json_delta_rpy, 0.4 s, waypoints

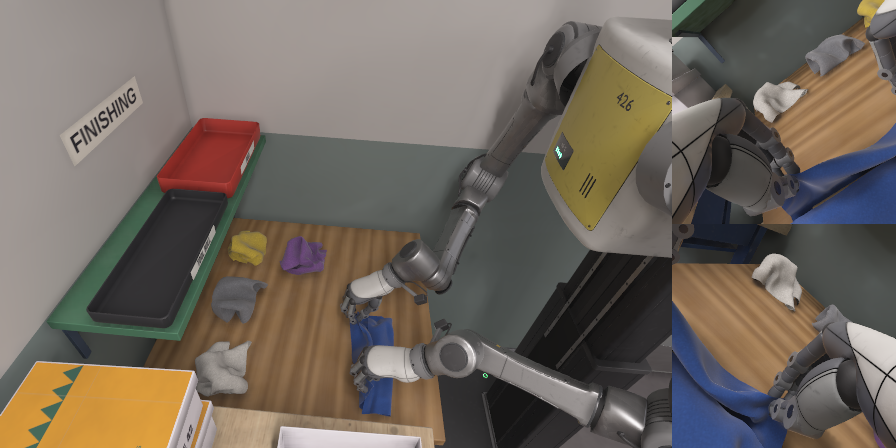R 451 -22 38, 13 3 -99, 97 22 13, 0, tips 18 46 133, 25 60 135, 7 59 134, -11 55 131. L 425 157 74, 25 -1 -97, -97 5 -25, 0, tips 18 -46 133, 25 -60 135, 7 -57 135, -11 -53 131. Base. Camera 495 572 885, 3 -75 -66, -100 -8 4

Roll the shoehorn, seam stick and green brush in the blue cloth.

{"right": {"position": {"x": -14.3, "y": 2.4, "z": 16.1}, "rotation": {"roll": 1.6, "pitch": -5.5, "yaw": -7.9}, "thumb": {"thumb_x": 1.0, "thumb_y": 13.0, "thumb_z": -5.0}, "index": {"index_x": -1.6, "index_y": -9.1, "index_z": -3.3}, "middle": {"middle_x": -0.2, "middle_y": -3.0, "middle_z": -1.2}, "ring": {"ring_x": 0.0, "ring_y": -0.1, "ring_z": 0.0}}, "left": {"position": {"x": 0.2, "y": -0.1, "z": -0.2}, "thumb": {"thumb_x": 1.0, "thumb_y": -11.7, "thumb_z": -4.2}, "index": {"index_x": -1.7, "index_y": 8.9, "index_z": -3.4}, "middle": {"middle_x": -0.3, "middle_y": 3.9, "middle_z": -2.0}, "ring": {"ring_x": 0.0, "ring_y": 0.1, "ring_z": 0.0}}}
